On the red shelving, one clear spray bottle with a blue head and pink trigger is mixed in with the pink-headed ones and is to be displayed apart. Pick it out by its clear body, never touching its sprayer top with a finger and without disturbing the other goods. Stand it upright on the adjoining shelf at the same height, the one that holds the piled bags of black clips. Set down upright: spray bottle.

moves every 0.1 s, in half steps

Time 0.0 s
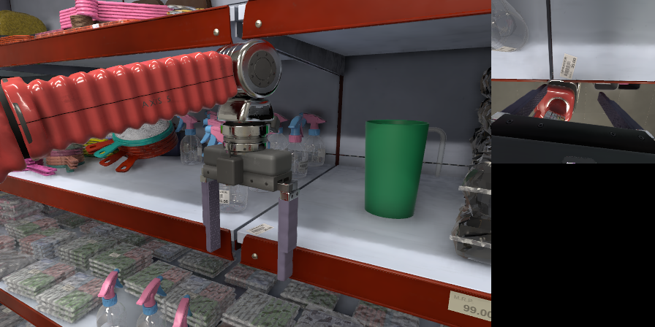C511 R501561366501600500578499437128

R500498500500500500470
R500494500503498499500
R500486500507496495500
R501476503514492492500
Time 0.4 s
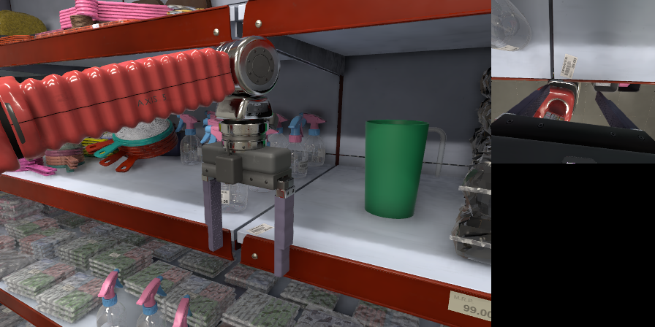C511 R501560366502600502578500438116

R503466504519490486500
R508460507524490481500
R510456510530490480500
R518458517532492479500
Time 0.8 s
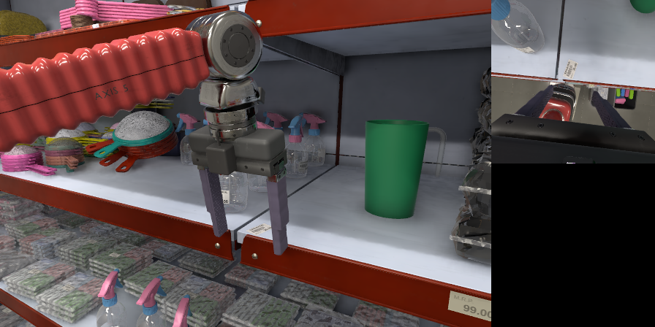C511 R502553368512598518583500444098

R523462520532496479500
R528464523532500479500
R532466525532502479500
R534468526533504477500
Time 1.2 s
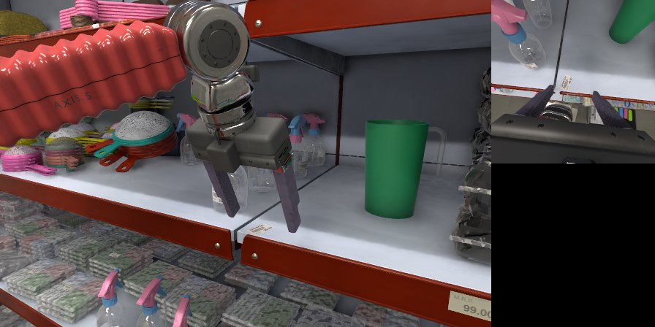C511 R508545373527587542584500445098

R534470528532504476500
R533470532531504478500
R531468535532504479500
R527470533532504479500
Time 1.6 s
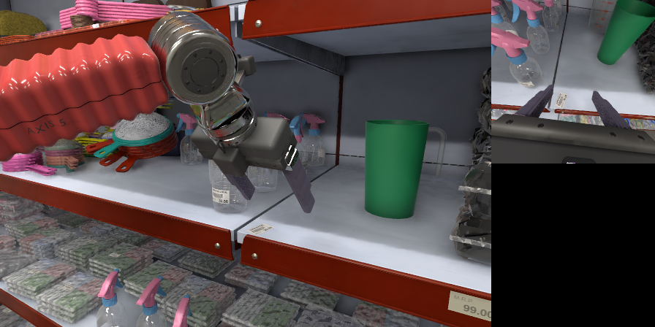C511 R514540379539573557582500443098

R523470533531502478500
R517476530524502481500
R512480523518500487500
R507488516511500492500
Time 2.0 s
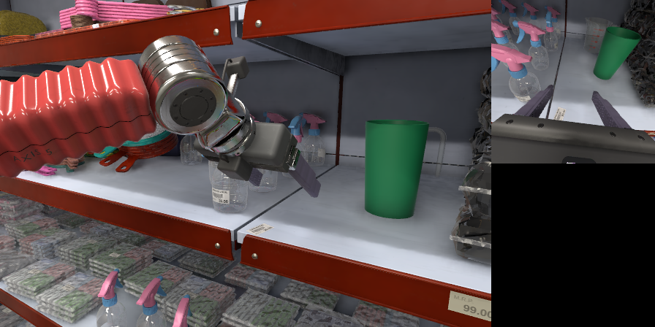C511 R518535385548556568582500443098

hold
hold
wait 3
R500496500
hold
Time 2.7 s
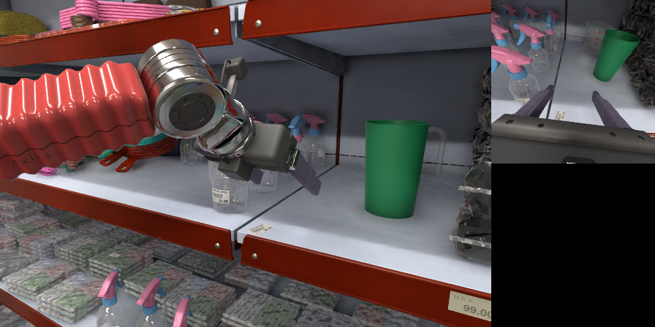C511 R518535386548554569582500443098

hold
R502498501500500500497
R508498514500498500497
R517500530500494500500
R531502556500490500500
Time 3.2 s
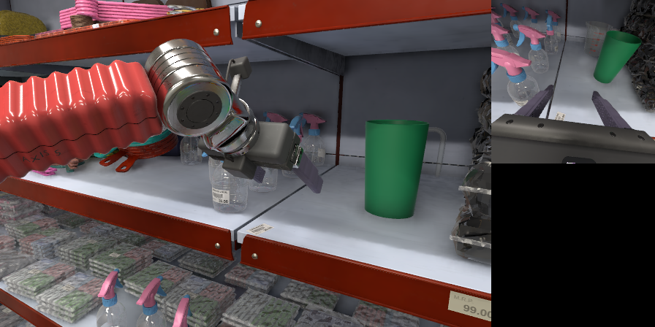C511 R519534387548554569582500443098

R540504575500488500500
R548502591500486500500
R550502595500486500500
R553502598501484498500
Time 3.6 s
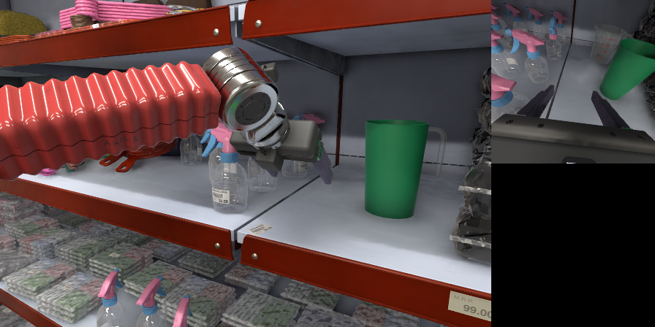C511 R527535403541555572587500451095

R550502599503484499500
R549502601502484501500
R545502601500482500500
R536502603500478500500
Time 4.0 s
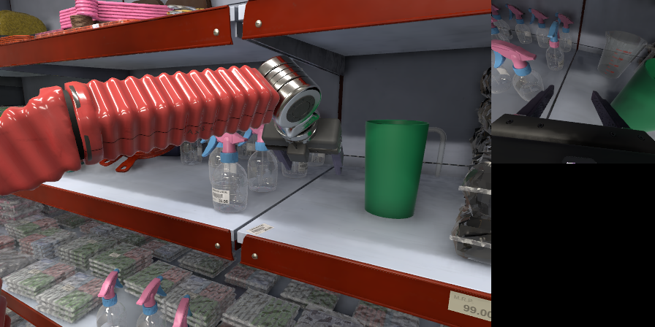C511 R539536426531556577593500462095

R526502601500474500500
R510502593500468500500
R498502581500464500500
R490498568500464500500
